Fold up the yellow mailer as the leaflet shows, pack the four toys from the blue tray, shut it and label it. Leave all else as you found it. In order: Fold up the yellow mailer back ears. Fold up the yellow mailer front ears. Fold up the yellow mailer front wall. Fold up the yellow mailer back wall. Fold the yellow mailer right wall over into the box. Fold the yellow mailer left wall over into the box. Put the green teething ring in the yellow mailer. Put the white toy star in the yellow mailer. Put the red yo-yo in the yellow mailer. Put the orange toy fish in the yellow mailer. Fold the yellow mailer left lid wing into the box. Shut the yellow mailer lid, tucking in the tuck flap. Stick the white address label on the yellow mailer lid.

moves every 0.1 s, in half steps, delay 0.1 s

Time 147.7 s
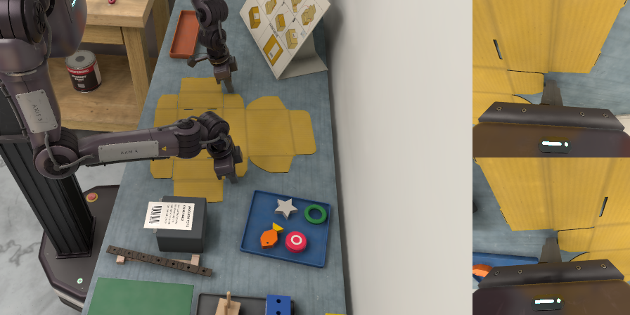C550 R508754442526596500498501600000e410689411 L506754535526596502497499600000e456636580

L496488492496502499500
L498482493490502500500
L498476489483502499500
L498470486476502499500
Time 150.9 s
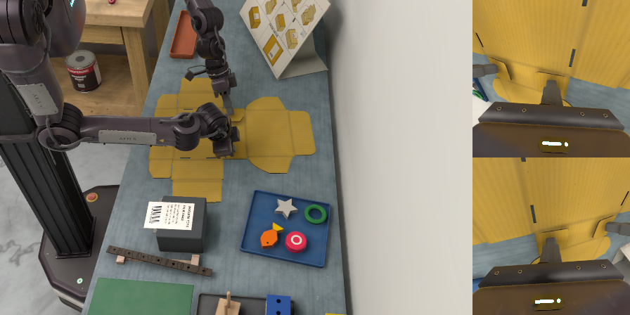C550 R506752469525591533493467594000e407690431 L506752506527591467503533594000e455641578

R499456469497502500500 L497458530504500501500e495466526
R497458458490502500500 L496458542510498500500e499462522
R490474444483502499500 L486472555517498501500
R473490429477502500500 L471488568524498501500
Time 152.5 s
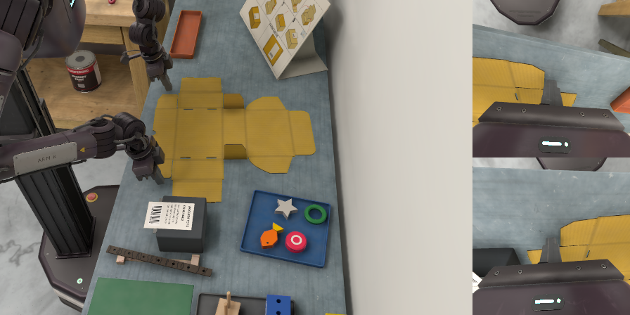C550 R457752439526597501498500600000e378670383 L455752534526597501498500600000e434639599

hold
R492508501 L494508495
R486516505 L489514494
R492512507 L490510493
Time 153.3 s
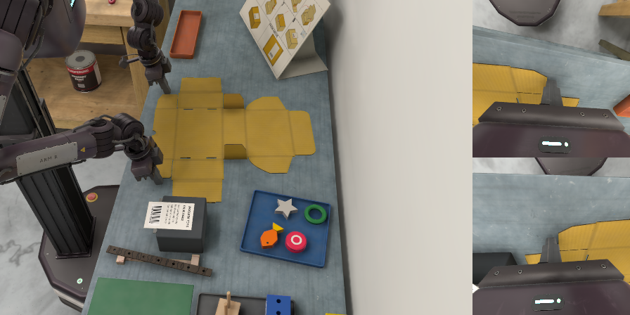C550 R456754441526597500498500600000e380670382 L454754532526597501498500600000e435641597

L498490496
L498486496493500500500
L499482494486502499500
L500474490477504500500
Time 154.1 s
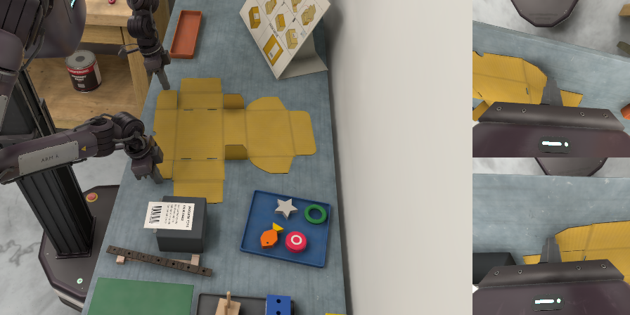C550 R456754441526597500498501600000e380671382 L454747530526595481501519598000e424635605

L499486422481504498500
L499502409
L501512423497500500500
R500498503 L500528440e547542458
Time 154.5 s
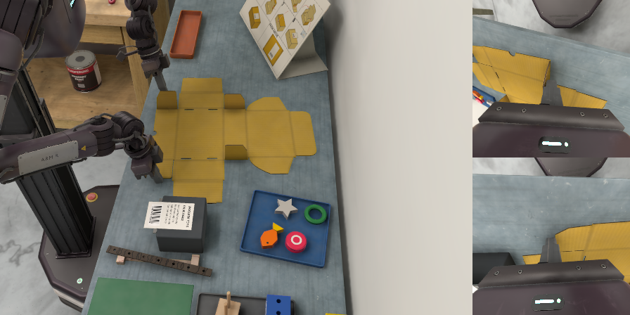C550 R456754442525597500498501600000e380671383 L454744516526591468503532595000e427638603

R499492504 L499540459e537538461
R500486507506500499500 L497536478e521528473
R498482506513498500500 L497524490
R498474509521498499500e442494539 L497512498
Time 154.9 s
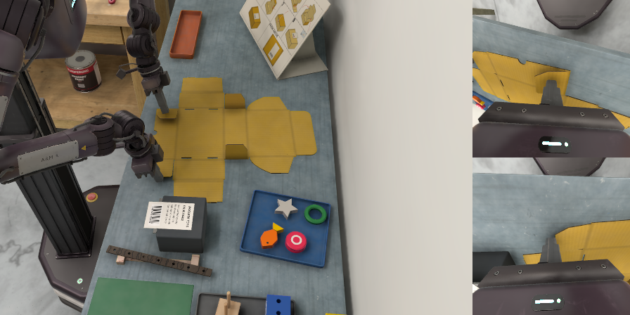C550 R456753442525597502498499600000e379671383 L455752506526591468503533594000e435647595

R497470513528496499500e440498552
R496470522531496499500 L497508498
R495476534530496500500
R496480555524496501500
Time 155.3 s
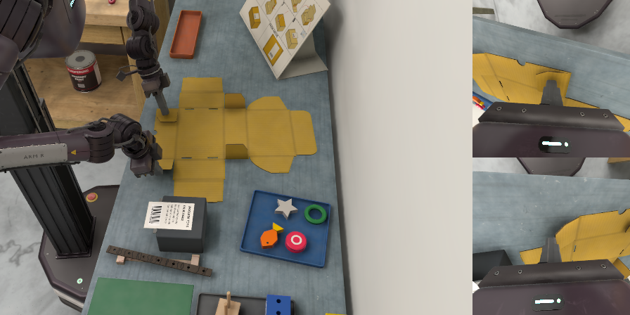C550 R456747444526594520496480598000e367670393 L455752506527591468503533594000e435647594

R496488575520496500500
R495506589
R499514577 L498508503
R497528560
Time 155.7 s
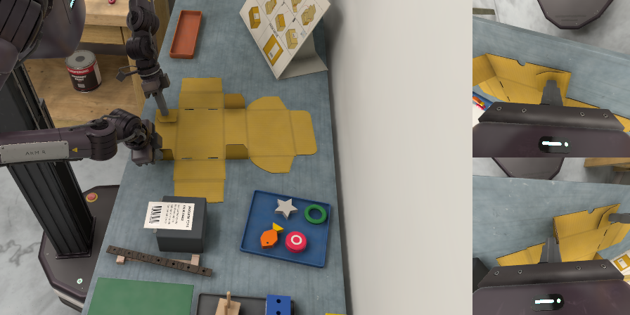C550 R456744458525591533494467594000e367673399 L455752505527591467503533594000e435647594

R497540540
R496538522
R498526509
R498512503
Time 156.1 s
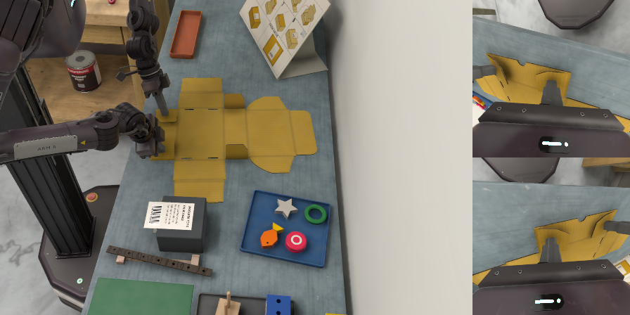C550 R455752468525591533494467594000e370676401 L455752505526591467503533594000e435647594

hold
hold
R497504500 L498504506
R497484490 L498484516
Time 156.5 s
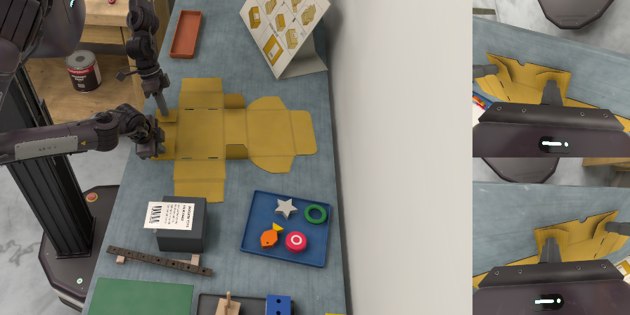C550 R455752468526591533494467594000e371677401 L455752505527591467503533594000e435647594

R498462476 L497462528
R498456463493502500500 L497456538507498500500
R498468453484502501500 L496468548516498499500
R499484442482502501500 L499482557520498500500e491472516
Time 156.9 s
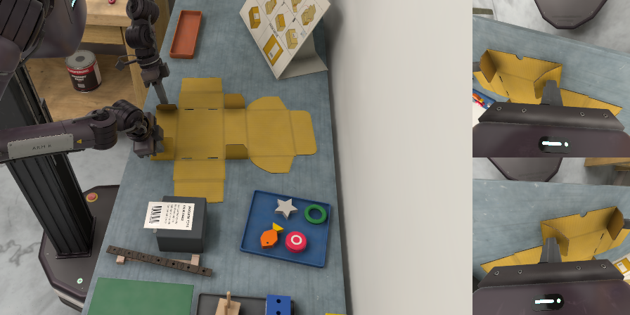C550 R455745462525592530494471595000e368675399 L454745512526592471502530595000e432642599

R500494437480502500500 L499494557520498500500e494478511
R502498458 L499498537513498500500
hold
L497500500502500501500
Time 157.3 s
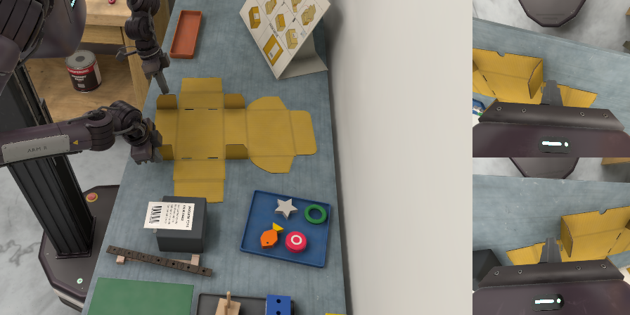C550 R456744452525595519495481598000e368672394 L454744521527595482501519598000e430638602

hold
hold
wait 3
L496500499
hold
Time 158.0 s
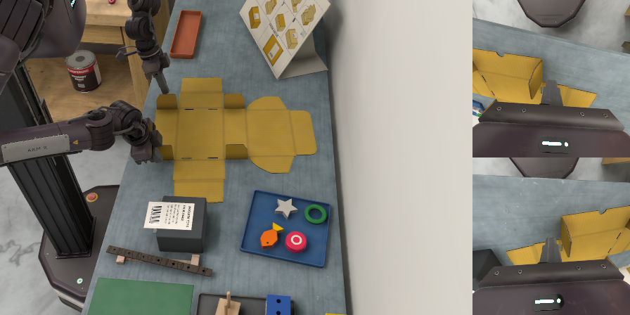C550 R456744452526595520495481598000e368672394 L454744521526595482501518598000e430638602

hold
hold
R482502504493502500500e531490453 L520500493503500500540
R464504508486502499500e565482411 L544502488507498500540
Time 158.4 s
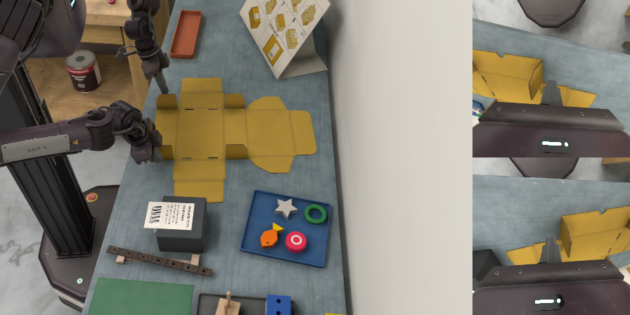C550 R455744452526595519496482598000e368672394 L454744521526595482501518598000e430638602

R458506506483502499500 L554502486510498500540
R457506507483504499500 L555502484510498500540
R460508520484504501500 L561502483510498500540
R465512533487502500500 L565504484510498500540e553510450
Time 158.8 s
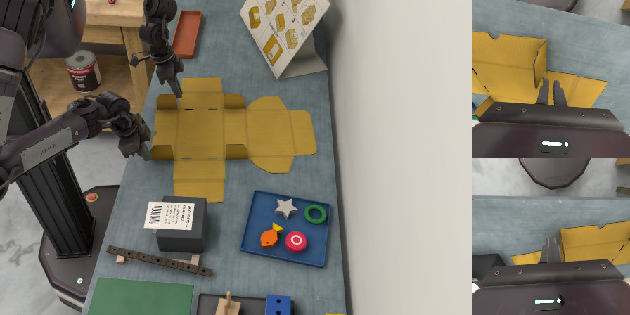C550 R448745454526596508497493600000e386669377 L465745519526596488500512599009e439641595

R471512538490502500500 L571508483513498500540
R486508522494500501500 L579526482514498501540
R497504508 L578538484513498500540
R500500503 L546530490507500500540
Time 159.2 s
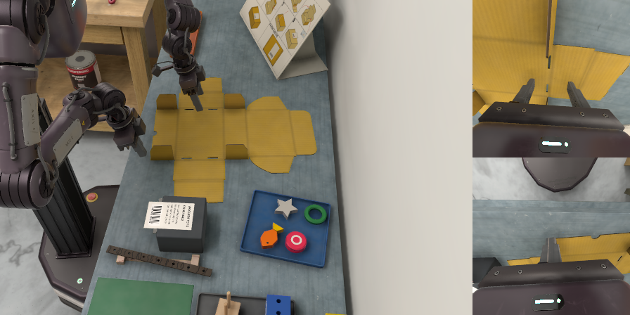C550 R443748460526597500498501600000e406674379 L484749515526597499498502600074e450644583

R502500501 L511520496503500500527
R503500502 L497514500e503502492
R505500504 L498514503e504500495
R506502502 L499518504
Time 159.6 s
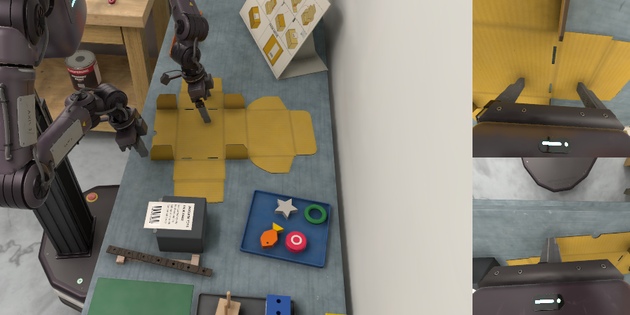C550 R444748460526597500498500600000e403674380 L488753513526597501498500600108e453647577

R507500500 L499522504
R514488501 L499524504
R522474501
R529466502
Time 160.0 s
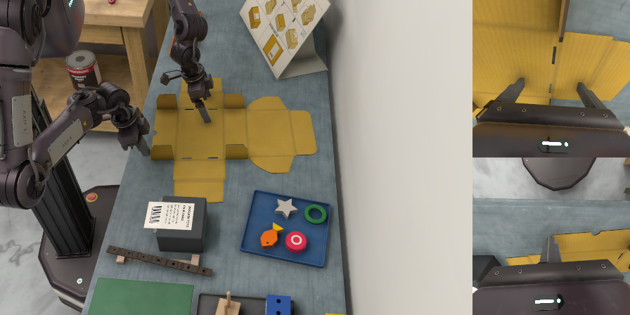C550 R446747460526597500498500600000e402675381 L488753513526596501498500600108e453647576

R536462502
R546462502 L498524503
R556466502
R564476501
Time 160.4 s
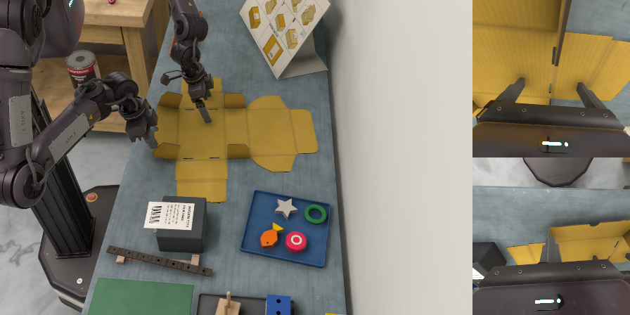C550 R452739461525597500498500600000e401676382 L488753513527596501497500600108e453647576

R572486502
R573494500
R573500500 L498524503500504497500
R570510501 L496524502501504486500
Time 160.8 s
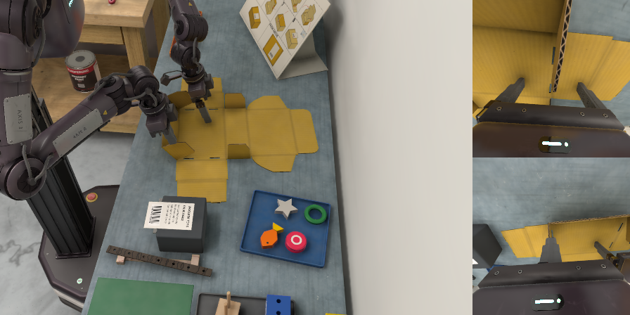C550 R465735461525597500498500600000e397681392 L488753513527596501497500600108e453647576

R559516502 L496524502501504473500
R533514500 L495524504500504467500
R520504497 L495526504501502473500e501502498
R544484488 L495526504501502486500e506500492
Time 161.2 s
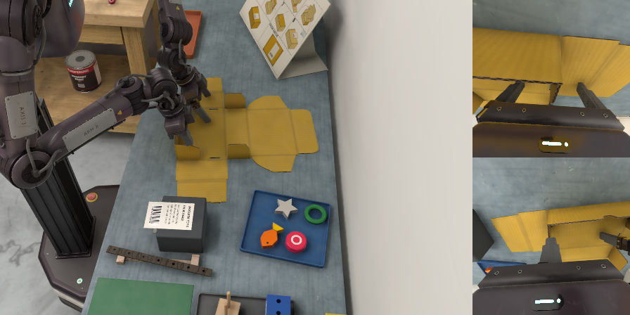C550 R477737461525597500498500600000e397686402 L488753513547588502497500600108e451648579

R577470481
R595486484
R600508491
R603516493
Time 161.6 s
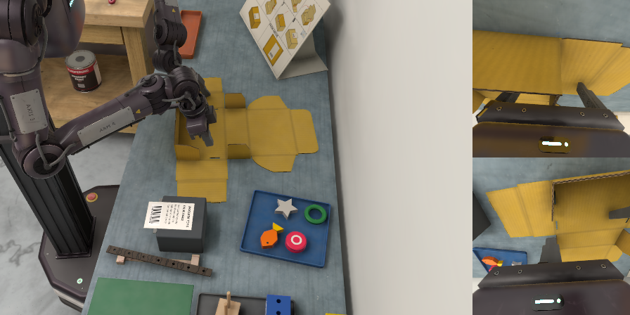C550 R494734458526597500498500600000e401688411 L488753513551586502497500600108e452647579

R603518493
R602518492
R595522497
R567538521
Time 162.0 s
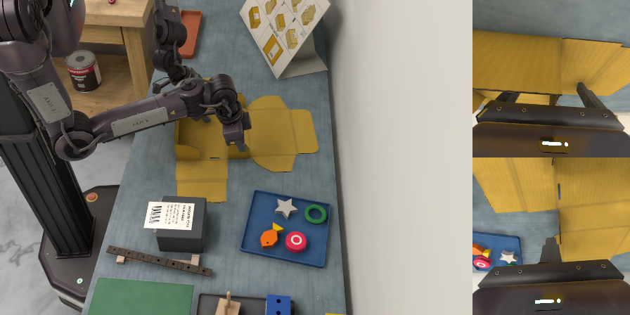C550 R513738456525597500498500600000e416689424 L488753513551586502497500600108e452647579

R532548537
R496536525
R475516506
R471496498
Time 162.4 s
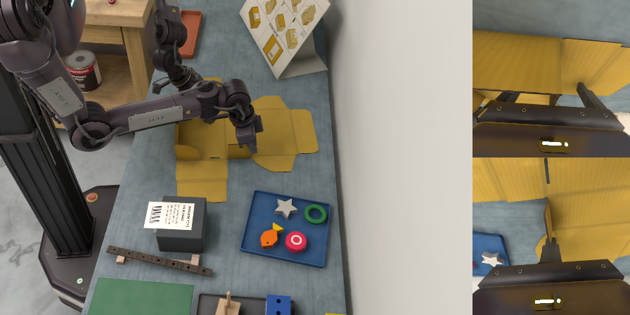C550 R522746462526597500498500600000e424688430 L488753513551586502497500600108e451647579

R466490499
R462482501
R456476499
R448472498500500500500
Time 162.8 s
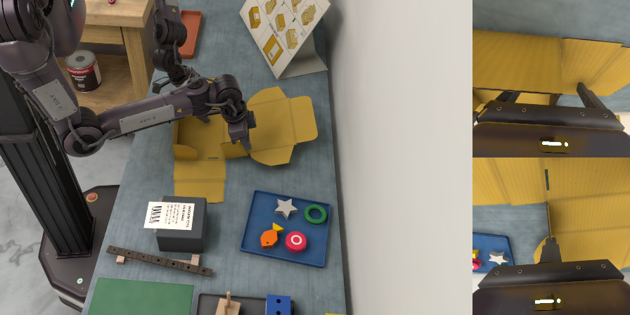C550 R517741462528596500498500600000e420689427 L487753513551586500499500600108e452646579

R441472498501500496500
R432480496500500493500
R428490498499500492500
R430504499499500492500
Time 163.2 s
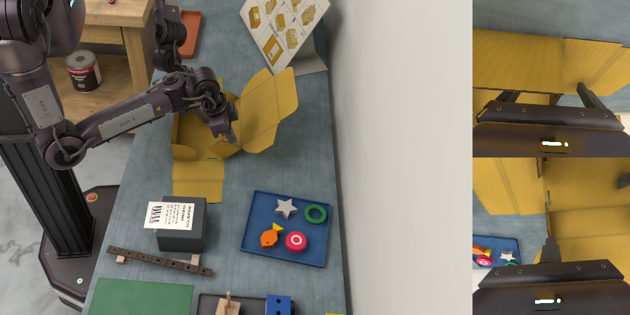C550 R505734461534594501498500600000e411689418 L487753513551586500499500600108e452646579

R436516499499500492500
R446524499499500492500
R456526499500500493500
R473520499
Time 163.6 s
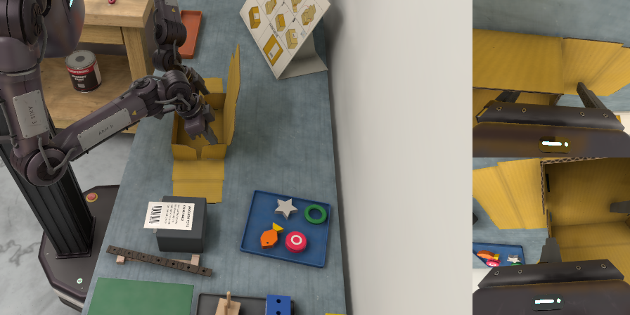C550 R493736461542591500498500600000e404687404 L487753513551586500499500600108e452646579

hold
hold
R500506500 L503514502500504487460
L510502500499508474460
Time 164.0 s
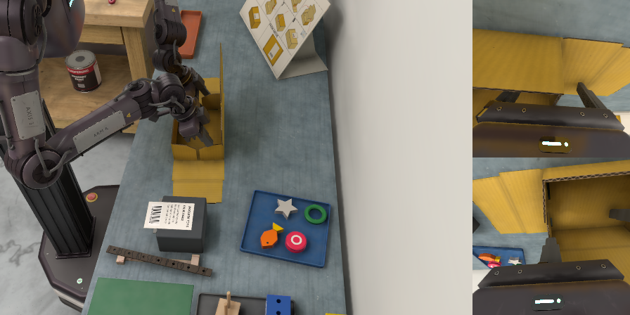C550 R491737461543590501499500600000e402686402 L488753513552586500499500600108e452646579

R501506498 L509500502499506479460e515490487
Le506500492
hold
L495508504501502496460
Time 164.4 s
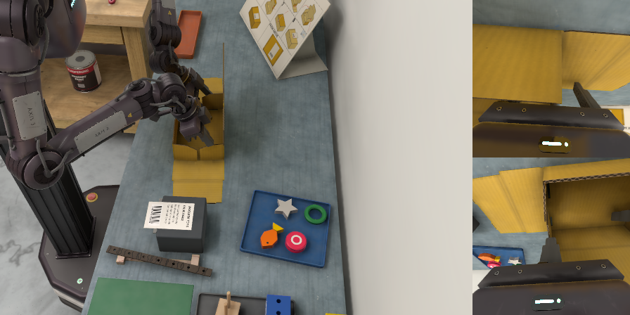C550 R491737461542591501499500600000e402686402 L490751512560580498503501600086e454645578

L495508504501502496460
L495508504501500496460
L495510504501500496460
L496510502501502496460
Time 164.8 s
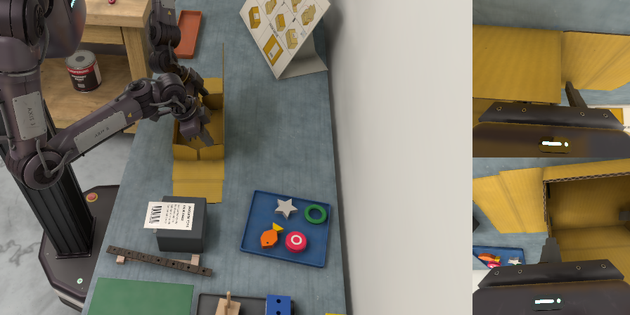C550 R491737461542591501499500600000e402686402 L490751513560580498502500600051e454645578

L496512502501502496460
L495514504501500496470e498510496
hold
R498508499
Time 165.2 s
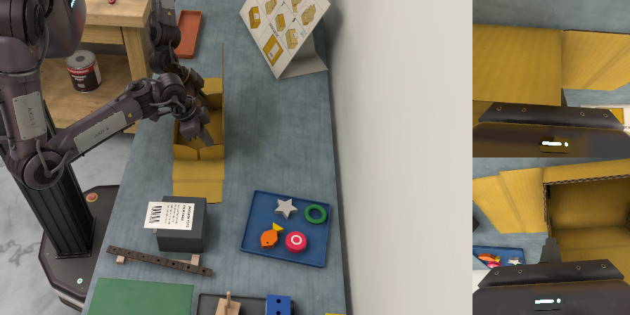C550 R491737461542591501499500600000e402686402 L490752513560580499502500600005e453645578

hold
hold
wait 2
Re502496494
Re513492480
